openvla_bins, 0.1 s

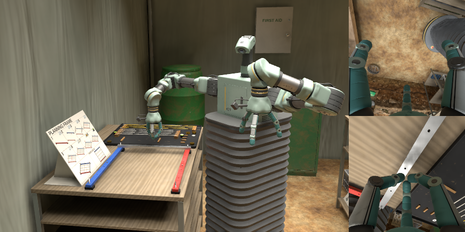R -120 122 2098, 1 98 21, 14 -21 97, 6, tips 0 -13 144, 9 5 143, -8 5 144. L 309 71 1336, 2 97 26, -56 -20 80, 142, tips 0 82 147, 71 -41 147, -71 -41 147. Base. Camera 743, -2 -97 -26

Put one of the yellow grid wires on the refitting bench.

128 128 126 129 128 128 34 128 128 128 128 128 128 128 128 128 128 130 126 129 128 128 255 128 128 128 128 128 128 128 128 128 121 121 128
